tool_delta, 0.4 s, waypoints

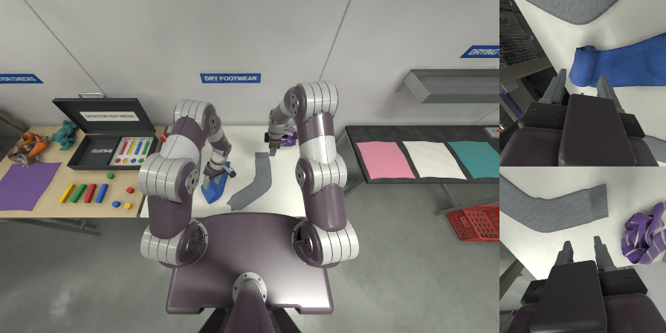R 113 692 494, 0 100 0, 4 0 100, 42. L -190 757 336, -34 87 -35, 60 48 64, 60. Base. Head 0 60. Camera 1691, 0 87 50, 100 0 0

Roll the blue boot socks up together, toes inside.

R500500500500500500500 L500496499473500500507 B500500500
